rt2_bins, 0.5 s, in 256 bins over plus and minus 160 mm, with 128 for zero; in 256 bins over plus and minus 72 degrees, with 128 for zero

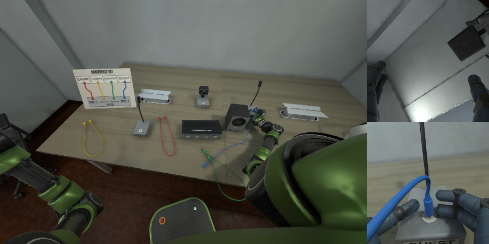R 588 -723 806, 89 -43 -16, -43 -90 0, 23, tips 0 -21 129, 12 20 131, -12 19 131. L 570 628 1126, 82 57 4, -39 60 -70, 126, tips 0 75 145, 12 -74 147, -12 -74 147. Base. Camera 106 -22 1476, 60 -18 -78, -28 -96 0

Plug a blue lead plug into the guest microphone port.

0 128 127 130 128 128 128 227 128 132 128 128 124 128 128 123 128 128 128 128 128 128 128 0 128 128 128 128 128 128 128 128 128 128 128 128
